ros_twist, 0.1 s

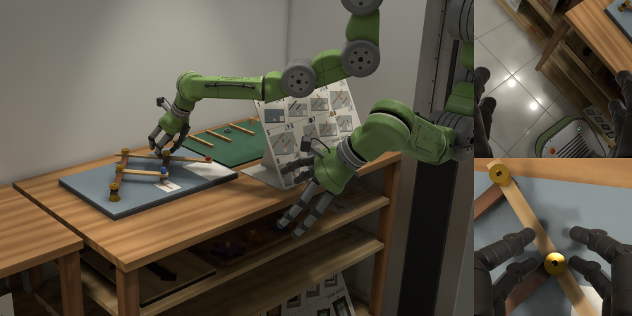R 481 -590 78, 19 -45 -87, -92 -39 0, 35, tips 18 -25 146, 18 25 146, -18 25 146, -18 -25 146. L 523 193 252, 41 -55 -73, -52 -80 31, 126, tips 18 74 147, 18 -74 147, -18 -74 147, -18 74 147. Base. Camera 1173 1157 809, -44 -81 -38, -88 47 2

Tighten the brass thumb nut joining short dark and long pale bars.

right_twist: {linear: {x: 0.000, y: -0.001, z: 0.049}, angular: {x: 0.00, y: 0.00, z: 0.00}}
right_gripper: {position: 0.034}
right_thumb: {thumb_x: 0.000, thumb_y: 0.000, thumb_z: 0.000}
right_index: {index_x: 0.000, index_y: 0.000, index_z: 0.000}
right_middle: {middle_x: 0.000, middle_y: 0.000, middle_z: 0.000}
right_ring: {ring_x: 0.000, ring_y: 0.000, ring_z: 0.000}
left_twist: {linear: {x: 0.000, y: 0.000, z: 0.000}, angular: {x: 0.00, y: 0.00, z: 0.00}}
left_gripper: {position: 0.126}
left_thumb: {thumb_x: 0.000, thumb_y: 0.000, thumb_z: 0.000}
left_index: {index_x: 0.000, index_y: 0.000, index_z: 0.000}
left_middle: {middle_x: 0.000, middle_y: 0.000, middle_z: 0.000}
left_ring: {ring_x: 0.000, ring_y: 0.000, ring_z: 0.000}
cmd_vel: {linear: {x: 0.000, y: 0.000}, angular: {z: 0.00}}
